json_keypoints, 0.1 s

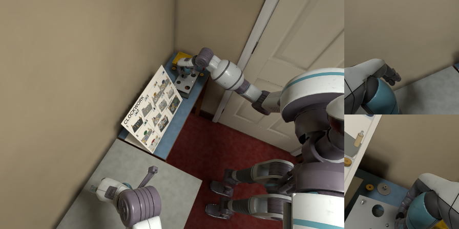R 556 -567 890, 2 -1 -100, 91 -40 2, 2, tips 21 40 153, 24 72 155, 9 54 85. L 595 249 1149, 0 0 -100, -100 0 0, 119, tips 21 14 152, 30 -130 154, 6 -130 154. Base. Camera 403 280 1897, 12 -47 -88, -96 -28 2
{"right": {"points": [554.1, -565.5, 1009.8, 545.8, -562.1, 889.6, 566.3, -571.2, 890.0], "thumb": [21.4, 40.1, 153.0], "index": [24.0, 72.3, 154.8], "middle": [8.7, 53.7, 85.0]}, "left": {"points": [595.2, 248.7, 1268.9, 525.7, 248.7, 1148.9, 664.7, 248.7, 1148.9], "thumb": [21.4, 13.6, 151.9], "index": [29.9, -129.7, 153.6], "middle": [5.8, -130.2, 154.5]}, "base": [0.0, 0.0, 0.000]}

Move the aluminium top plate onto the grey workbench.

{"right": {"points": [554.0, -565.4, 1017.3, 546.9, -562.6, 897.1, 565.2, -570.7, 897.5], "thumb": [22.6, 54.4, 149.2], "index": [26.2, 58.0, 150.0], "middle": [8.7, 53.8, 81.6]}, "left": {"points": [595.4, 248.6, 1268.8, 525.9, 248.6, 1148.8, 664.9, 248.6, 1148.8], "thumb": [21.4, 13.5, 151.9], "index": [29.9, -129.6, 153.6], "middle": [5.8, -130.1, 154.5]}, "base": [0.0, 0.1, 0.000]}
